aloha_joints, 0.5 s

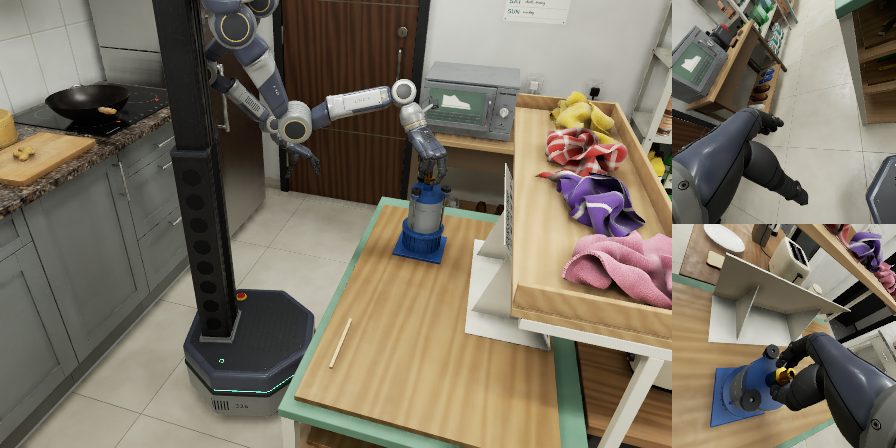R joints -20 33 17 70 -38 -79 52, 593 -212 1048, -1 0 -100, 66 -75 -1, 26, tips 16 26 125, 24 67 126, 6 67 126, -10 41 57, -22 41 52. L joints 2 -39 12 80 35 -5 -26, 191 289 797, 0 0 -100, -96 -29 0, 96, tips 15 12 123, 21 -106 124, 4 -106 125, -13 -107 122, -28 -104 102. Torso joints 815. Base. Camera 370 -1440 1655, -2 85 -53, 100 4 2
[0.028, -0.689, 0.217, 1.392, 0.615, -0.087, -0.449, 1.00, 0.015, 0.012, 0.123, 0.021, -0.106, 0.124, 0.004, -0.106, 0.125, -0.013, -0.107, 0.122, -0.028, -0.104, 0.102, -0.350, 0.579, 0.298, 1.229, -0.665, -1.380, 0.902, 0.27, 0.016, 0.026, 0.125, 0.024, 0.067, 0.126, 0.006, 0.067, 0.126, -0.010, 0.041, 0.057, -0.022, 0.041, 0.052, 0.815, 0.000, 0.000, 0.000]

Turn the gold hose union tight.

[0.029, -0.685, 0.217, 1.388, 0.614, -0.088, -0.450, 1.00, 0.015, 0.012, 0.123, 0.021, -0.106, 0.124, 0.004, -0.106, 0.125, -0.013, -0.107, 0.122, -0.028, -0.104, 0.102, -0.021, 0.485, 0.173, 1.350, 0.134, -1.223, -0.358, 0.33, 0.016, 0.024, 0.125, 0.024, 0.069, 0.126, 0.006, 0.070, 0.125, -0.010, 0.040, 0.061, -0.021, 0.039, 0.058, 0.815, 0.000, 0.000, 0.000]
